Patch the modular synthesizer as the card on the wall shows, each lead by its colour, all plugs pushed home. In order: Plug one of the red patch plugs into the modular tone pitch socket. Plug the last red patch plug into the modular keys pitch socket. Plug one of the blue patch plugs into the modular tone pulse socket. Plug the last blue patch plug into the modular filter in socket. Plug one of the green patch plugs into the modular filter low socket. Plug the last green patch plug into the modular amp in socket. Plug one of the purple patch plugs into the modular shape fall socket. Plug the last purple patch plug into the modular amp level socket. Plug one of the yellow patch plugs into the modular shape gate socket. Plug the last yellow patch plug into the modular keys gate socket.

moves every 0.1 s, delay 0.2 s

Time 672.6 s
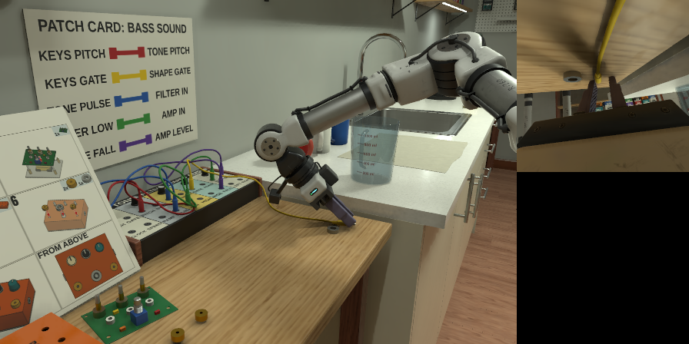C517 R547589452570571496505500600023e588509440

R494501497500511500500
R494500498500509500500
R492500500500506500500
R492500501
R494502501
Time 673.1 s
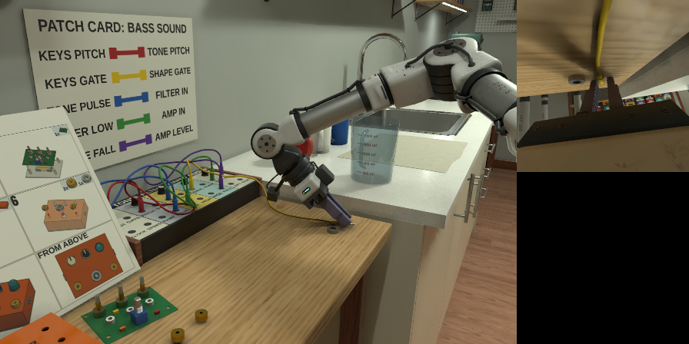C517 R544589451569571486520500598017e586512441

R498503500
hold
hold
hold
R500502500500500500483
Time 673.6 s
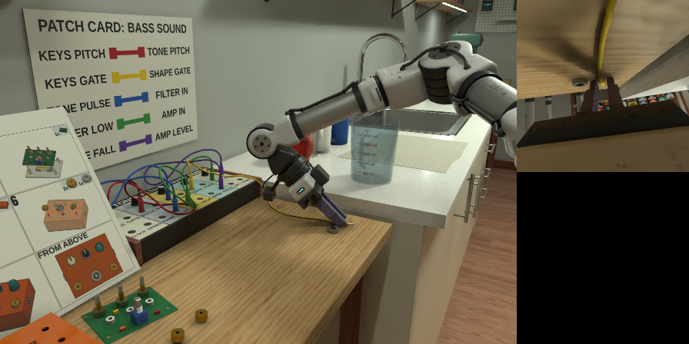C517 R543589451569571486520500598017e584513441

hold
hold
hold
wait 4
R498494500500500501500
R495486500501500503500
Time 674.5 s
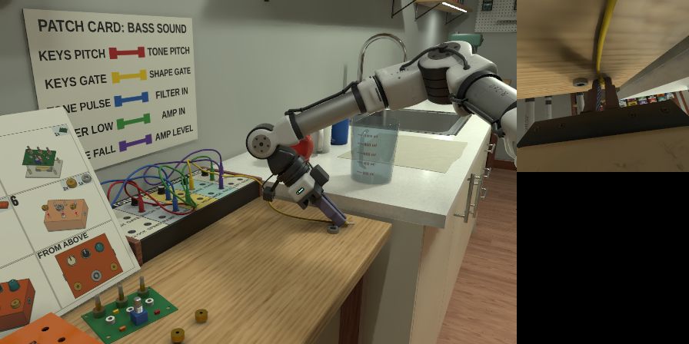C517 R543589451569571486520500598009e584513441

R492478499502500506500e505482495
R490474498503501509500e509478494
R486469498504501511500e512475492
R482466498504502513500
R477463497505502515500
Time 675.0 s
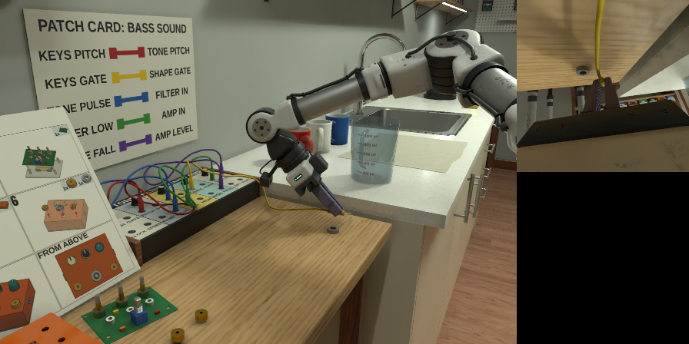C517 R539580451562577488521499598009e588505439

R470462495505502517500
R461463492506502519500e507492496
R452466490507502520500e501500500
R445474488507502521500e494510505
R440481486507502521500e487509504
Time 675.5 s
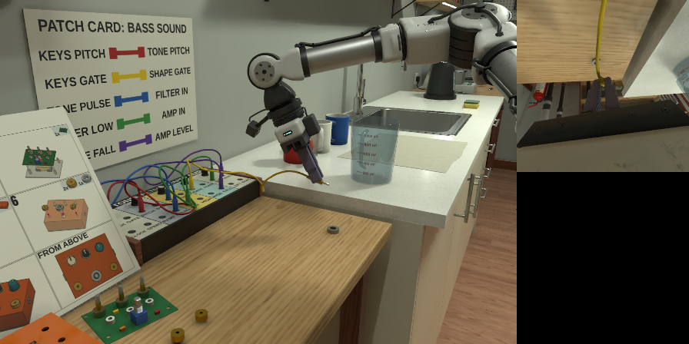C517 R524561448537593494525497597009e592498436

R437490485507502521500e483514505
R436493484507503521500e480516505
R436495484507503522500
R435495484507502522500
R435495484508502522500
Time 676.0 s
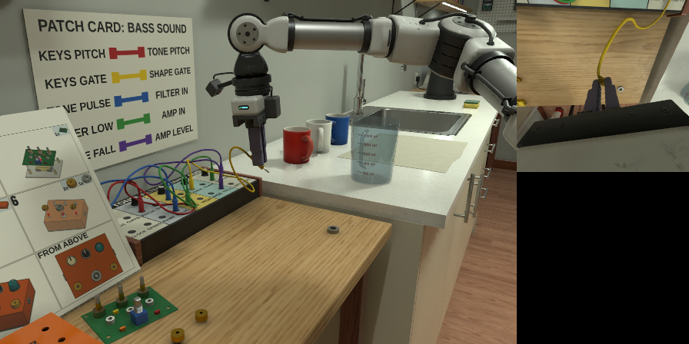C517 R494554440501600504530496595009e582504438

R435495484508502522500e477503497
R436496484507502522500e476502496
R438499485507502522500e476505496
R446513487507502521500e482513500
R458529491507502520500e490518503
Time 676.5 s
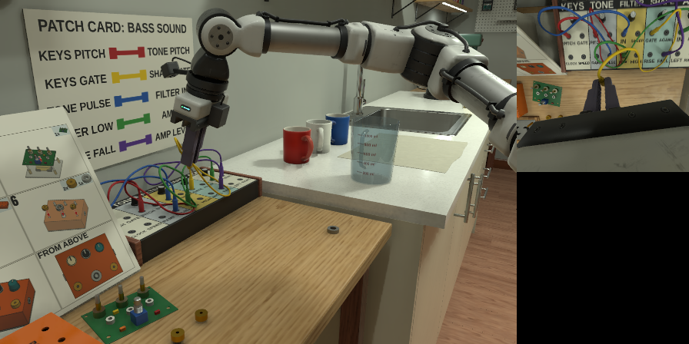C517 R462551431465592516536497593009e570506436

R475539496507502519500
R488541500506501517500
R491535505504500512500
R487526510502500507500e497520504
R482514513e489510499
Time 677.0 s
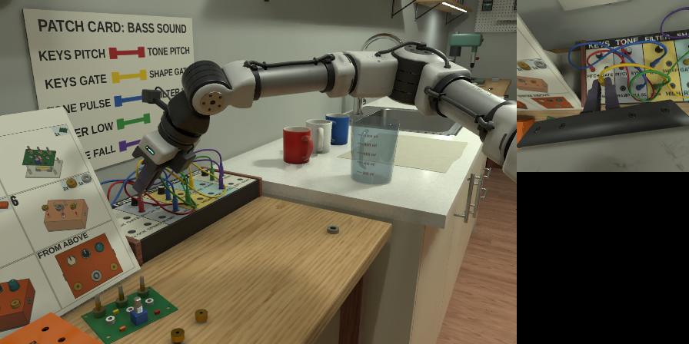C517 R446565428439575526539500592009e569518439

R481506514e486505497
R485501512
R490500508
R494500505
R496500503
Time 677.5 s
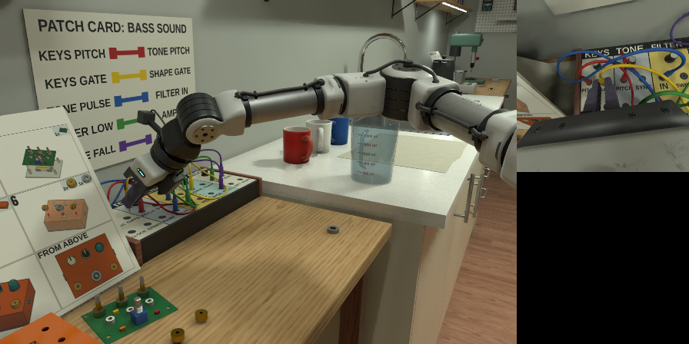C517 R438570434436572527539500592009e564521438

hold
hold
hold
hold
hold
hold
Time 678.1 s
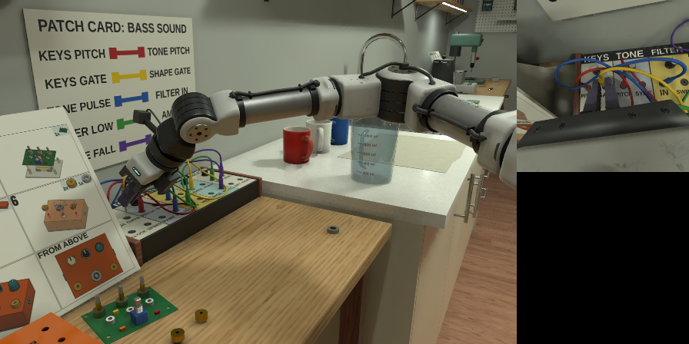C517 R437571435436572527539500592009e563522438

hold
R500501500
R499503501
R499506501
R499506500
R500506500
R500506500
R500507500
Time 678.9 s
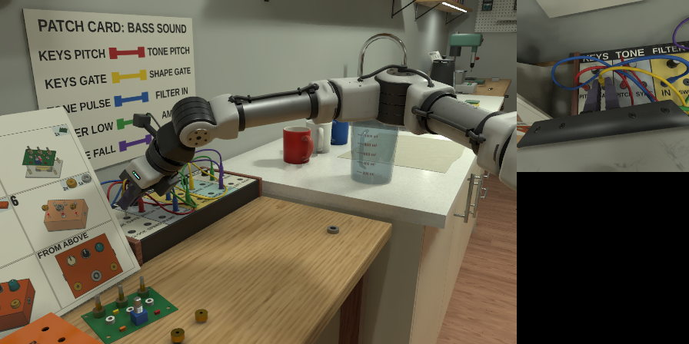C517 R436573435436572527539500592009e563523438

R500507500
R500509500
R500511500
R499512501
R499509501
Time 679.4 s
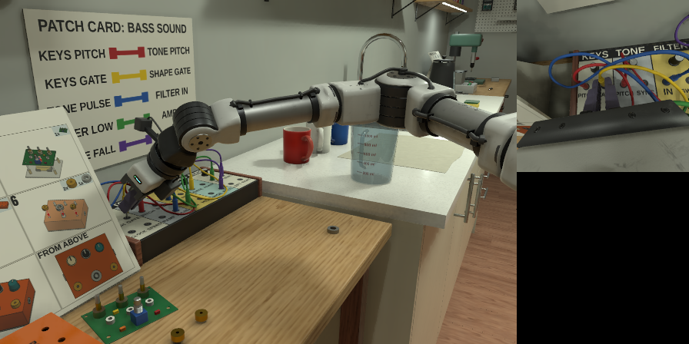C517 R437575435436572527539500592009e563525439

R499511501e497500499
R499513501e497500499
R499513501e499504500
hold
R499508501
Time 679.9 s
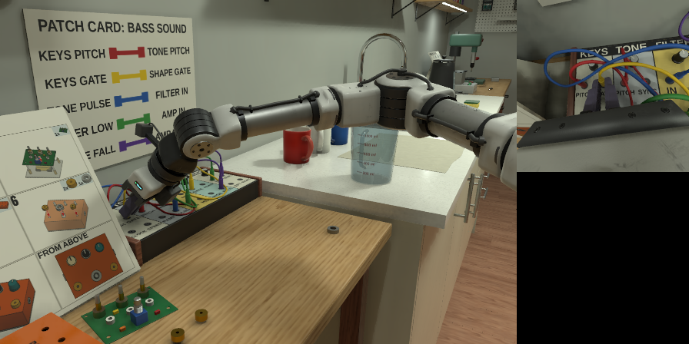C517 R437577435435571528539500592009e563525439

R499506501
R499503501
R499501501
R499499501
R499498501
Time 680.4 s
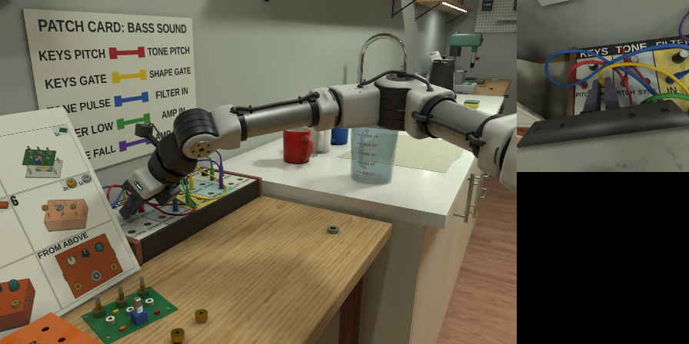C517 R437577435436572527539500592009e563525439

hold
hold
R500500500
hold
hold
hold
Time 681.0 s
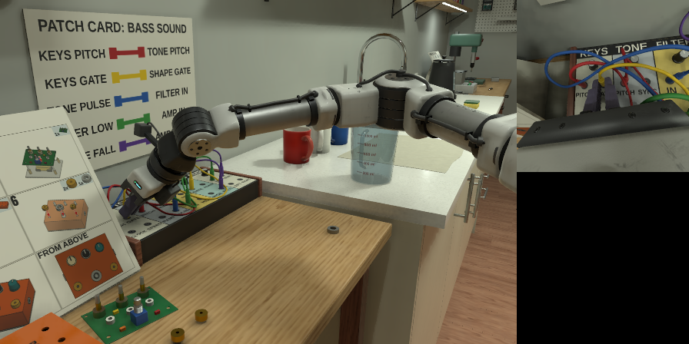C517 R437577435436572527539500592009e563525439

R500500500500500500514
R500500500500500500513
hold
hold
hold
hold
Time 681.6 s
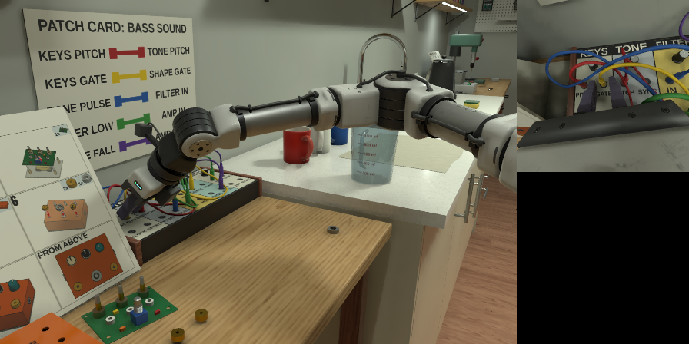C517 R437577435436572527539500592022e563525439

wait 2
R504491499
R509482497
R515472493500500499500
R521469490499500497500e515477500
R528464488498500495500e519471499
R533463485497500493500e521470498
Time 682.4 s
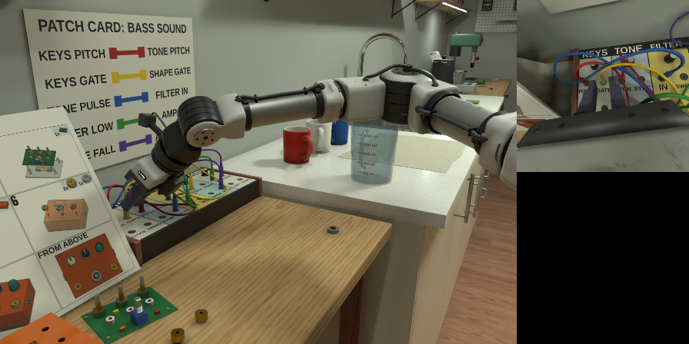C517 R441568433436572527539500592022e567519439

R537464483496500492500e522472497
R538468482496500491500e522477497
R535473484496500492500e518493501
R530478486497500494500e514500502
R523484490498500495500
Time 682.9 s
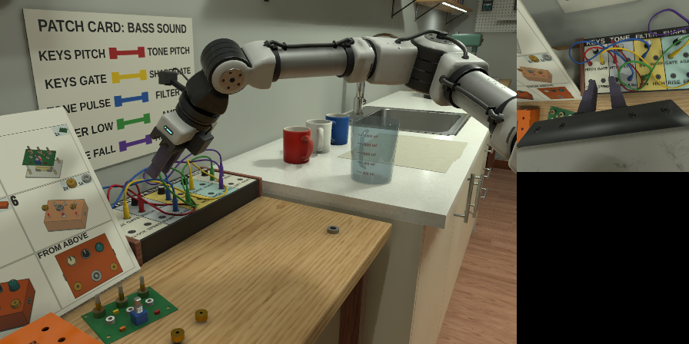C517 R459551426446581524539500592022e578508438

R516489493498500496500
R508494496
R503498499
hold
hold
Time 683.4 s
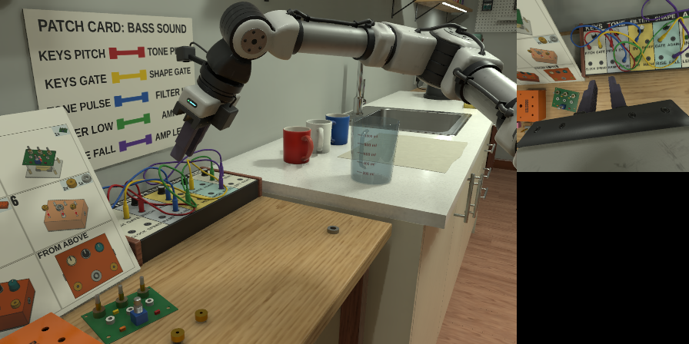C517 R467545422451585521539500592022e582507439

hold
hold
hold
hold
hold
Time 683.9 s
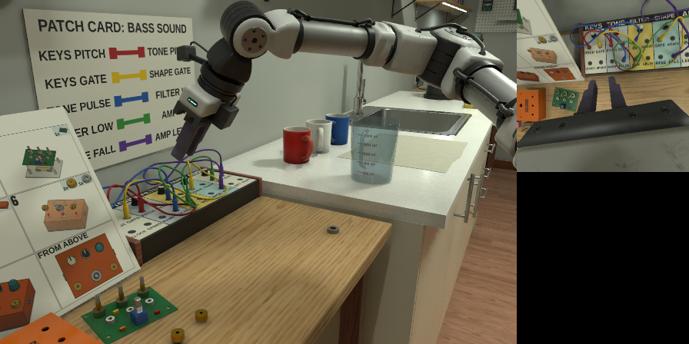C517 R467545422451585521539500592022e582507439

hold
hold
hold
hold
hold
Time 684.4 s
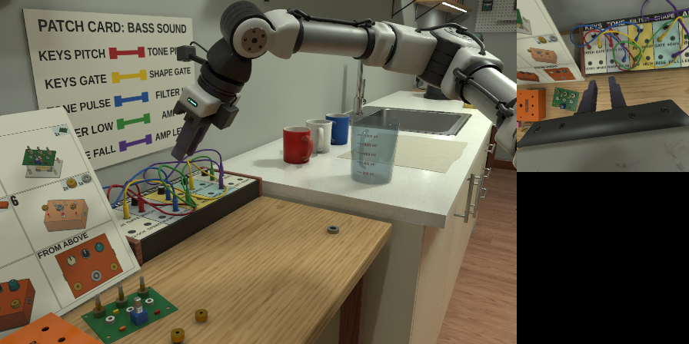C517 R467545422451585521539500592022e582507439

done
